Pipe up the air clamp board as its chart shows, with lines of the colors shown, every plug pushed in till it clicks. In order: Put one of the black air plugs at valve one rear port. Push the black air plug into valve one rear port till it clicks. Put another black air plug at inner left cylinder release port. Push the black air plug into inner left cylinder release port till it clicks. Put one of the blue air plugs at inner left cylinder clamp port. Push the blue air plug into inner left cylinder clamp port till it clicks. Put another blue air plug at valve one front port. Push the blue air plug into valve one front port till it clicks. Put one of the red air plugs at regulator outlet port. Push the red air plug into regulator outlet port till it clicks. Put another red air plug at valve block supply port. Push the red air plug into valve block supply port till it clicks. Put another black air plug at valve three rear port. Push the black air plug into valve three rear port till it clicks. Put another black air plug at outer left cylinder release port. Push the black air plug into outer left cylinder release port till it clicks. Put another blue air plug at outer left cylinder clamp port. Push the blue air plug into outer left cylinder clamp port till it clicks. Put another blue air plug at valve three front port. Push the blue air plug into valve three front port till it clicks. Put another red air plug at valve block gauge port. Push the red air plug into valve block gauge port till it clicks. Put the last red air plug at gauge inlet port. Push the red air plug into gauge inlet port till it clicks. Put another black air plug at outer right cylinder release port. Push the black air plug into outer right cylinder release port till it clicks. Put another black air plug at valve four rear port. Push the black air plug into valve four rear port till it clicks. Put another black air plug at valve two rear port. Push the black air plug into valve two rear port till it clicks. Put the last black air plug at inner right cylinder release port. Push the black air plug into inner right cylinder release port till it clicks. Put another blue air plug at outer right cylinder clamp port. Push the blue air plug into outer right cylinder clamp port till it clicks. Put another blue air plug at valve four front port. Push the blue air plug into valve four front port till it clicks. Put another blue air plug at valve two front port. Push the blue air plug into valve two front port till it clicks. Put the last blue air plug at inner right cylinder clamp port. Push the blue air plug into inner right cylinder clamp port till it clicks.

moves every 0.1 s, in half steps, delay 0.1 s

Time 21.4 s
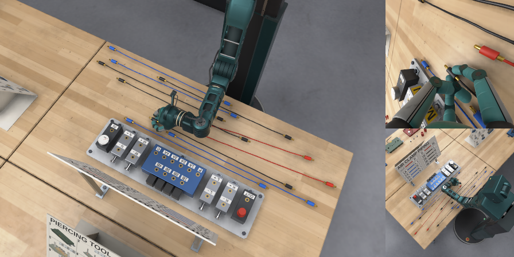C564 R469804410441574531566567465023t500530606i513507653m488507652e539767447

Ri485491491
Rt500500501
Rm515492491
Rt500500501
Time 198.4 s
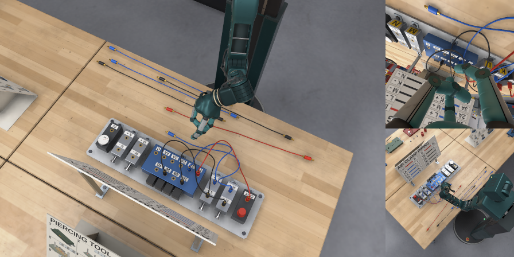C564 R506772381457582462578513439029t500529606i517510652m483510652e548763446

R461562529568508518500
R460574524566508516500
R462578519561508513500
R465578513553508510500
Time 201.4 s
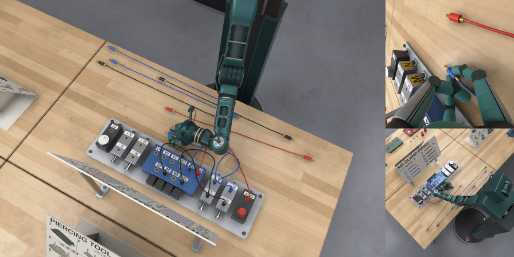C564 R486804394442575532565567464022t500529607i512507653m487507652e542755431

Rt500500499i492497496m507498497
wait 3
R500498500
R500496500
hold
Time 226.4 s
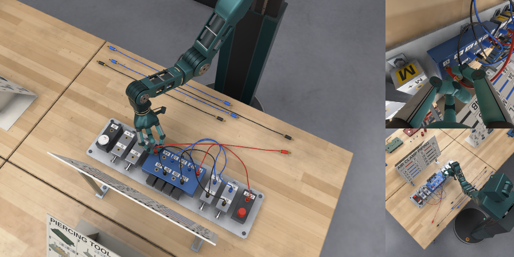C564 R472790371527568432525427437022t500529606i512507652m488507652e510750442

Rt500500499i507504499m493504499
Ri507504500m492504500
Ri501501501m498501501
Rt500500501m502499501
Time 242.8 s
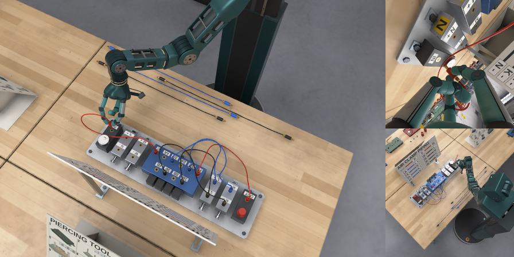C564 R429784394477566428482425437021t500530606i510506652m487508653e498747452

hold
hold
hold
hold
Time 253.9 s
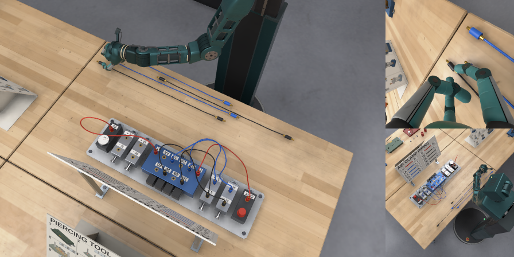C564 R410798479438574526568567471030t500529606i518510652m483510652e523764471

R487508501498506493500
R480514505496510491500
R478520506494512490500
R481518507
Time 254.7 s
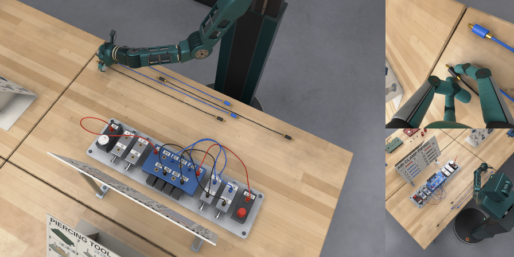C564 R405803480445579528570562464030t500529606i518510652m483510652e513760470

R496504491
R498506493
R501506498
R501504502
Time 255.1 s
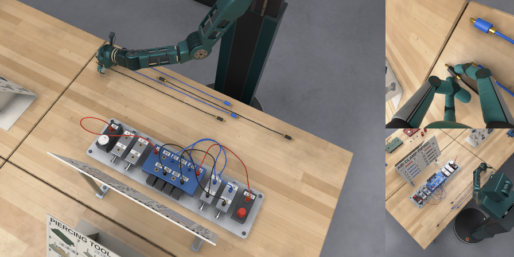C564 R404804479445579528570562464029t500529606i517510652m483510652e512759469

R501504502i499500501
R501504502m499500501
Ri500500502
Rm498501501
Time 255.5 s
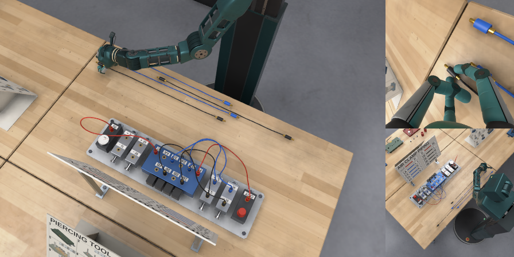C564 R404804479445579528570562464028t500529606i516509653m483510652e513759469

Ri502501502m498501501
Ri504502501m497502501
Ri495497501m505497501
Ri486492494m512493496
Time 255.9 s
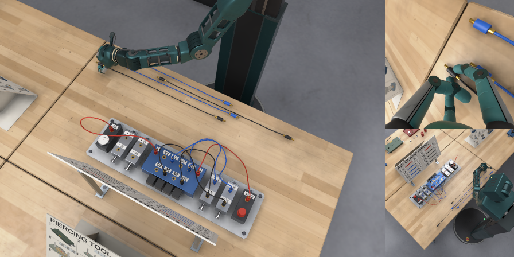C564 R404804479445579528570562464027t500529606i515509653m484509653e513759469

hold
Ri491496495m507497497
Ri492496495m507497497
Ri492496495m507498497
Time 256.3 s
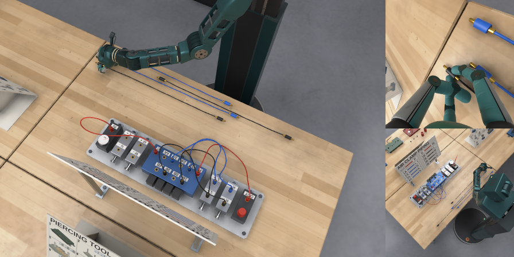C564 R404804479445579528570562464022t500529606i511507652m487508653e513759469

Ri492496496m506498497
hold
hold
hold
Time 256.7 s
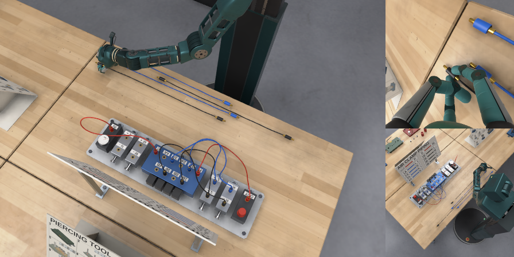C564 R404804479445579528570562464022t500529606i511507652m487508652e513759469

hold
hold
R500500500
R500498500
hold
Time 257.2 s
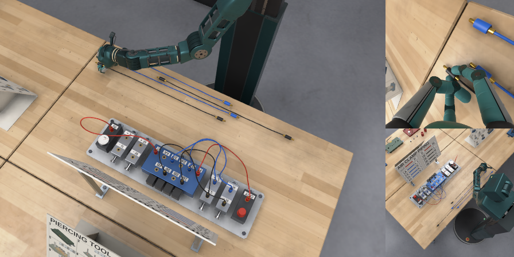C564 R404804479445579528570561464022t500529606i511506652m486508652e513759469

hold
R500498500t500500498i491495496m510494497
Rt500500499i485491491m514492493
Rm515491492
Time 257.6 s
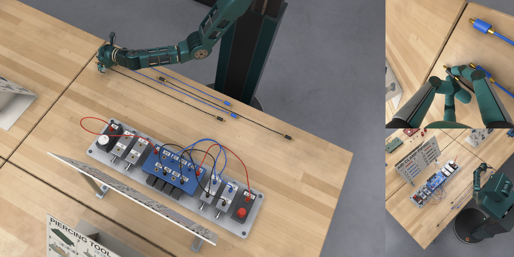C564 R404804479445579528570561464021t500529605i510506652m486508654e513759469

Rt500500502
Ri488494493
Ri489494493m516491491
Rt500500497
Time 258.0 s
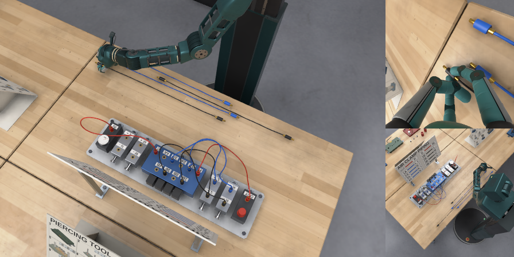C564 R404804479445579528570561464021t500529607i509505651m486508653e513759469

hold
hold
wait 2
R502484499
R507468496
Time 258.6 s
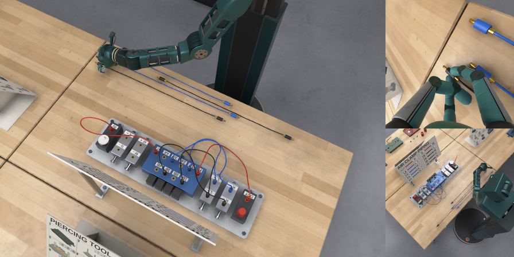C564 R405802479445579528570562464021t500529604i509505651m486508653e513760469

R516452488496502499500
R523440475492504498500
R527428447479510494500
R530428421466518489500
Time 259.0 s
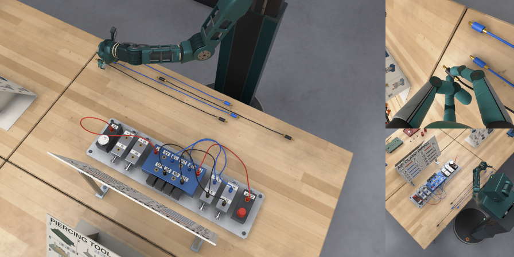C564 R409790473447582523570557457020t500529604i509505651m486508653e515761468

R529434402457522484500
R528442391451524480500
R527448387448524478500
R527454387448526478500
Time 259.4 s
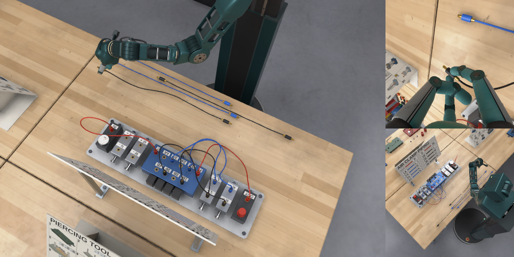C564 R416778451461592501566529431021t500529604i509505651m486508653e507755460

R525456385446526477500
R525460385447528475500
R527464385449528474500
R529466386450528472500
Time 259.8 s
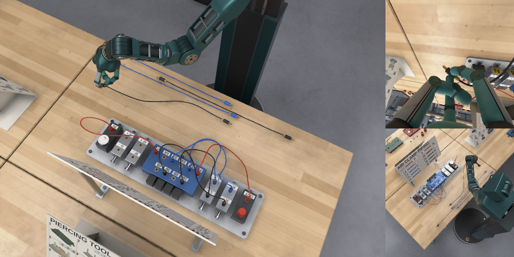C564 R422769425474592472552489415021t500529604i509505651m486508653e499746451

R530470384448528469500
R530478382448528469500
R532490382449530467500
R534504383450530463500
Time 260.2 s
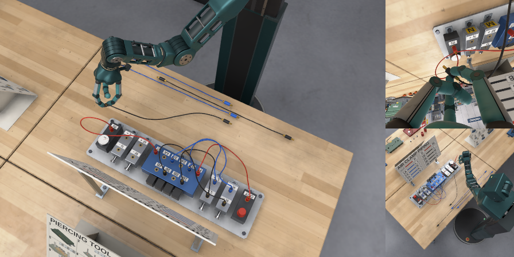C564 R429765399484581444528449419021t500529604i509505651m486508654e494740446

R534528389452530464500
R533554401456530465500
R529578423465524470500
R521588448475518479500
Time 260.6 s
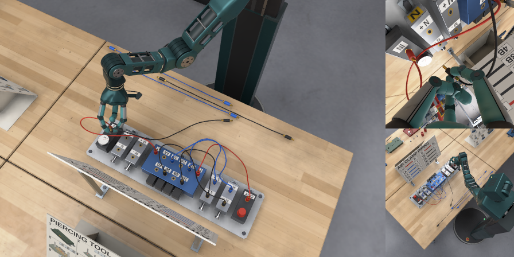C564 R437774378489564424498423436021t500529604i509505651m486508654e497741444

R510574472487512488500
R503550490
R500526500
R499510502498502499500
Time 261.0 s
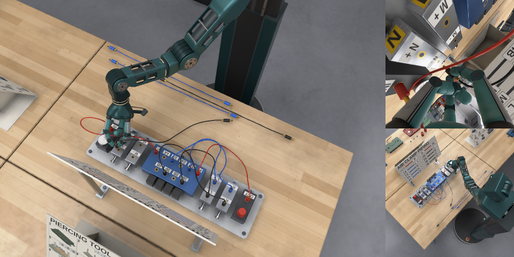C564 R438785374489560421491420441020t500529604i509505651m486508654e499743444

R500502500
hold
R500500500
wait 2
R498504501503496497500
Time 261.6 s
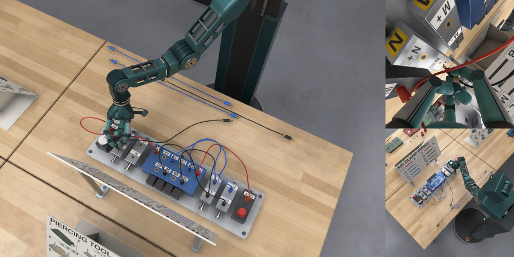C564 R438786374488559420490419442021t500529604i509505651m486508654e499744445

R498508501504492495500
R498510499
R500512500
R502512501
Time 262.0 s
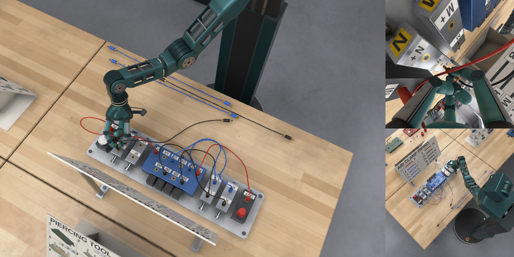C564 R438787374492561421490420440020t500529604i509505651m486508654e497741444

R502510501
R500506500
hold
hold
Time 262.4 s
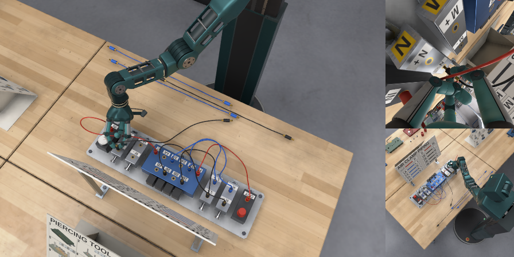C564 R438789374492560421490420440021t500529604i509505651m486508653e497741444

R500506500
R500512500
R500512500
R500512500
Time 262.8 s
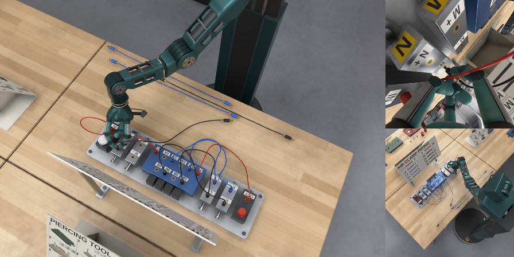C564 R438790374492560420491420441021t500529604i509505651m486508653e497741444

R500510500
hold
hold
Rt500499500i507504499m497502500
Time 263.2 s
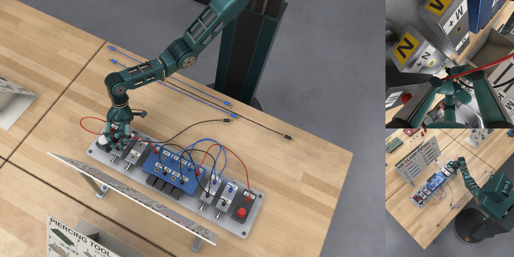C564 R438790374492560420491420441021t500529604i509505651m486508653e497742444

Rm495503500
Rt500500501i507504499m494503500
Ri508505500m497502500
Rt500501502i504502502m501500500
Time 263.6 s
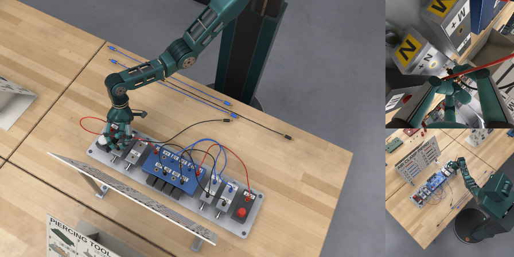C564 R438791374492561421490421440029t500529604i516509649m481511653e497742444

Ri501500503
Rm502499499
Rt500500501i498499501
hold
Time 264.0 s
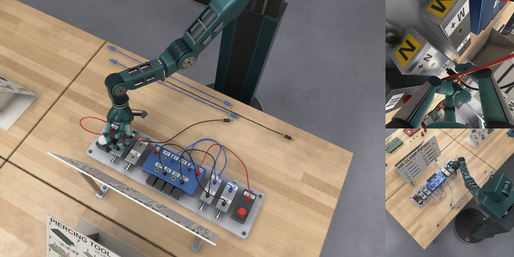C564 R438791374492561421490421440030t500530606i518510652m483510653e497742444

hold
R499488498508502500500
R500478494518504501500
R498474491525506501500
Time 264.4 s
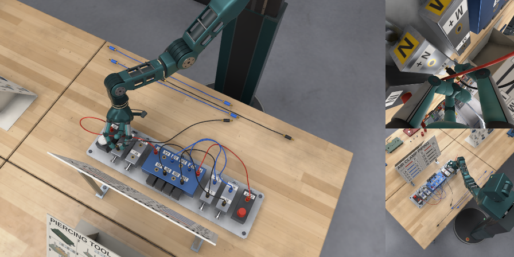C564 R438789374491565425490424436029t500530607i517510652m483510652e496740442

R500478494523506500500
R499484496515504500500
hold
hold
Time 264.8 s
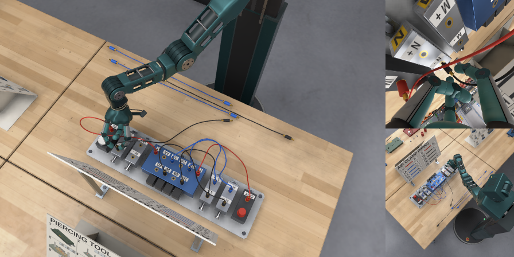C564 R437786373489573433487432428029t500530607i517510652m483510652e495736437

hold
Ri492495500m508496500
Ri490494498m510494498
Ri489494497m511493497
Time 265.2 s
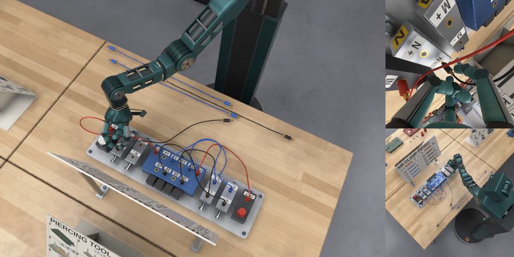C564 R437786373489573433487432428021t500530607i512507652m489506652e495736437

Ri490494496m509495496
Ri487493494m513492493
hold
Rt500500498
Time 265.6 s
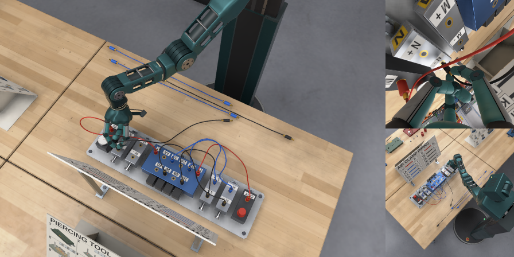C564 R437786373489573433487432428017t500530605i509505652m491505652e495736437

Rt500499497
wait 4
R502502499
R503504497
R502506499
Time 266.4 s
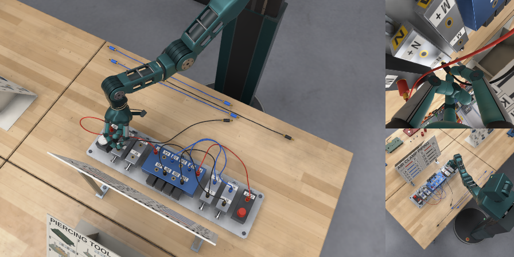C564 R438786373489573433487432428017t500529604i509505652m491505652e495736437

R502510499
R502516501
R502522501
R502526501
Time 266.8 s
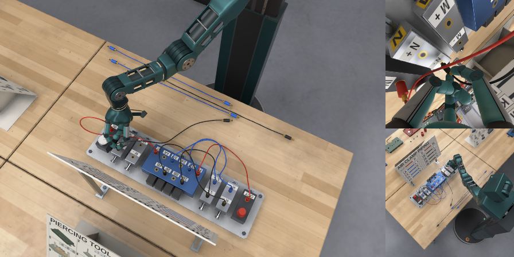C564 R438786373488573432488431428017t500529604i509505652m491505652e496736437

R502528501
hold
Rt500500501
Rt500501502
